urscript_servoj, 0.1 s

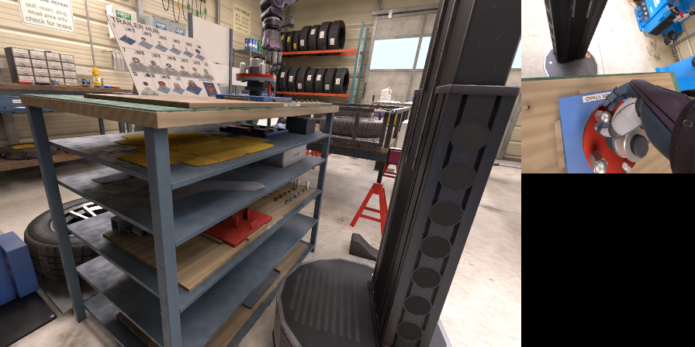R joints 73 49 -113 104 83 -51 -63, 381 -183 982, 17 -33 -93, -42 83 -38, 31, tips 13 18 104, 20 61 105, 5 62 105, -8 34 56, -18 33 50. Torso joints 893. Base. Camera 131 707 891, 28 -91 -30, -95 -31 5
servoj([1.2730, 0.8598, -1.9729, 1.8073, 1.4539, -0.8877, -1.0996])
rq_move(158)
set_thumb([0.013, 0.018, 0.104])
set_index([0.020, 0.061, 0.105])
set_middle([0.005, 0.062, 0.105])
set_ring([-0.008, 0.034, 0.056])
set_little([-0.018, 0.033, 0.050])
set_torso([0.893])
set_base([0.000, 0.000, 0.0000])

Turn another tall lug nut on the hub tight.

servoj([1.2632, 0.8554, -1.9731, 1.7936, 1.4513, -0.8785, -1.1071])
rq_move(156)
set_thumb([0.013, 0.017, 0.104])
set_middle([0.005, 0.061, 0.105])
set_little([-0.018, 0.033, 0.049])
set_base([0.000, 0.000, -0.0003])
